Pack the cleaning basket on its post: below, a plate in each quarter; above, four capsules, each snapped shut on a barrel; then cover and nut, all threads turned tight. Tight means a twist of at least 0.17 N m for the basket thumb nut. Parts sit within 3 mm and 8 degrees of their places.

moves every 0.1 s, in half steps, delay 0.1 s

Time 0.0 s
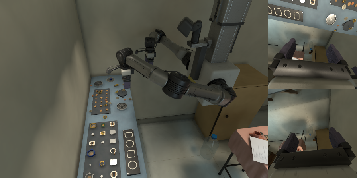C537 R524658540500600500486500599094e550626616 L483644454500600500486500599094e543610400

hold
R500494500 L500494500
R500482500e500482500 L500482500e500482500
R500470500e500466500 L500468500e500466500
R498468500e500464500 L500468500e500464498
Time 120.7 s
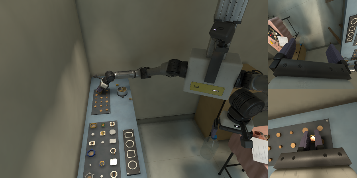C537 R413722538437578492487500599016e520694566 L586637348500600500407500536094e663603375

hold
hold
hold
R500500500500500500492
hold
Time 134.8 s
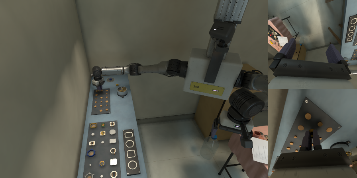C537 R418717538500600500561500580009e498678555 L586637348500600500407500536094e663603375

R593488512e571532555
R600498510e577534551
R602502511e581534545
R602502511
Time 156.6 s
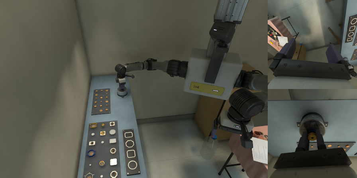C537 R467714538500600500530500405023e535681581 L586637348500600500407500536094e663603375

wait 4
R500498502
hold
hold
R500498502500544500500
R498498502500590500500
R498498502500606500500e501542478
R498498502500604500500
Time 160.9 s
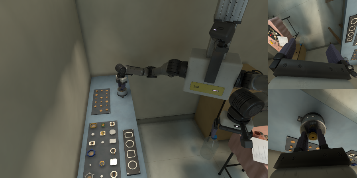C537 R467713538500600500569500427030e535697572 L586637348500600500407500536094e663603375

hold
hold
R500500500500456500500
R500500500500410500500e498456528
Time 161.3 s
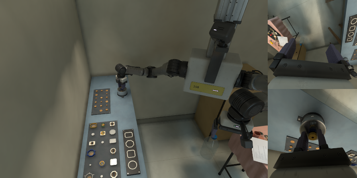C537 R467713538500600500572500431030e535697572 L586637348500600500407500536094e663603375

R500500502500394498500
R500500502500394500500
R500500498500394500500
R500500498500394500500
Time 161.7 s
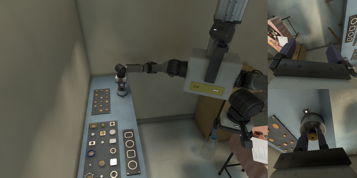C537 R467713538500600500600500503030e535688578 L586637348500600500407500536094e663603375

R500498500500394500500e497474512
R500498502500392500500e500488506
R500500500498394500500e500500500
R500500498498392500500e500500500
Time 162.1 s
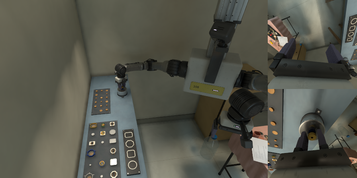C537 R467713538500600500559500580030e535682581 L586637348500600500407500536094e663603375

R500500500500392500500e498502498
R500500500500394500500e500500500
R500500500500394500500e500504498
R500500500500394500500e500500500
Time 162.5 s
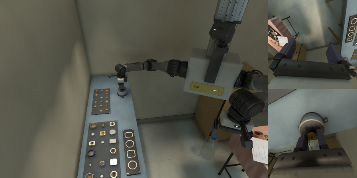C537 R467713538500600500493500600030e535682581 L586637348500600500407500536094e663603375

R500500500500392500500e498502498
R500500500500392500500e498498500
R500500500500394500500e500502498
R500500500500394500500e500500500
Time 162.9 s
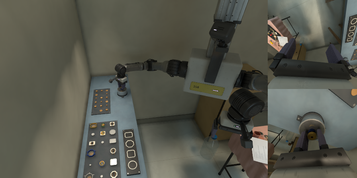C537 R467713538500600500422500563030e535682581 L586637348500600500407500536094e663603375

R500500500500394500500e500492504
R500500500500392500500e500498502
R500500500500392500500e500498500
R500500500500392500500e500504498
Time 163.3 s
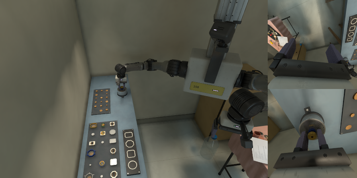C537 R467713538500600500401500487030e535682581 L586637348500600500407500536094e663603375

R500500500500394500500e500500500
R500500500500394500500e500504498
R500498500500394500500e500498500
R500500500500394500500e500502500
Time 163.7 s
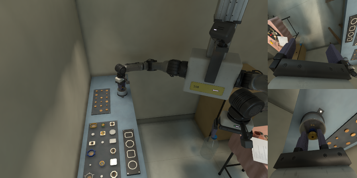C537 R467713538500600500449500414030e535682581 L586637348500600500407500536094e663603375

R500500500500394500500
R500500500498398500482e497480508
R500500502500420500500e500502498
R500500500500448500500e502514494
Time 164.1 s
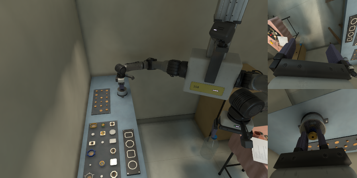C537 R467713538500600500513500401030e535680582 L586637348500600500407500536094e663603375

R500500498500474500500
R500500500500492500500
hold
hold
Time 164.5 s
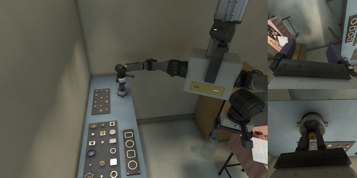C537 R467713538500600500530500405023e535681581 L586637348500600500407500536094e663603375

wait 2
R500500502500544500500
R500500502500588500500
R500500502500606500500e501544478
R500500502500608500500
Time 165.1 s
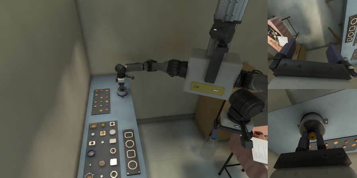C537 R467713538500600500499500400023e535684580 L586637348500600500407500536094e663603375

R500500502500606500500
R500500502500606500500e501516488
R500500502500606500500e500496500
R500500502500606500500e500498500
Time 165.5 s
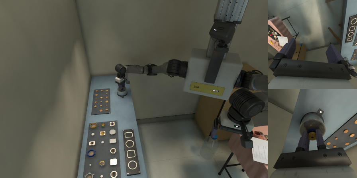C537 R467713538500600500420500440023e535691575 L586637348500600500407500536094e663603375

R500500502502604500500e498496504
R500500502502606500500e498498502
R500500502500606500500e500498502
R500500502500606500500e502494504
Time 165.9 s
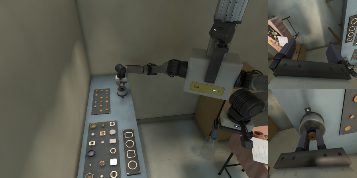C537 R467713538500600500400500505023e535691576 L586637348500600500407500536094e663603375

R500500502500604500500e500500500
R500500502500606500500e500502498
R500500502500606500500e500506496
R500500502500606500500e502498502
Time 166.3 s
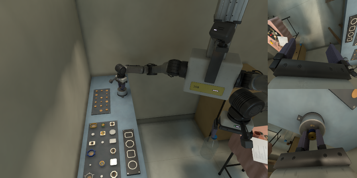C537 R467713538500600500434500575023e535691576 L586637348500600500407500536094e663603375

R500500502500606500500e500498500
R500500502500604500500e500498502
R500500502500604500500e500494504
R500500502500606500500e500500500
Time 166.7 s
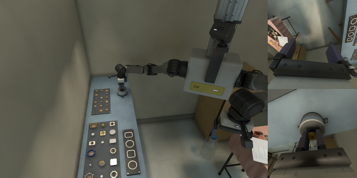C537 R467713538500600500508500600023e535691576 L586637348500600500407500536094e663603375

R500500502500606500500e500502498
R500500502500606500500e498506496
R500500502500606500500e500498500
R500498502500606500500e500498500
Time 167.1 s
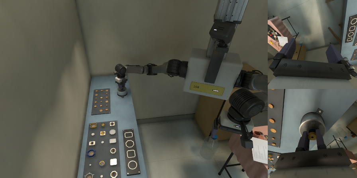C537 R467713538500600500577500564023e535692575 L586637348500600500407500536094e663603375

R500498502500606500500e500498502
R500498502500606500500e498496502
R500498502500606500500e500500500
R500498502500602500500
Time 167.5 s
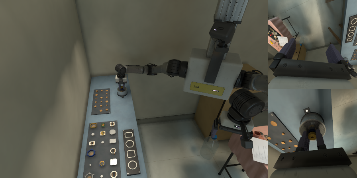C537 R467713538500600500598500479023e535692575 L586637348500600500407500536094e663603375

R500498502500584500500
R500498502500562500510
R500498502500536500508
R500498502500514500500
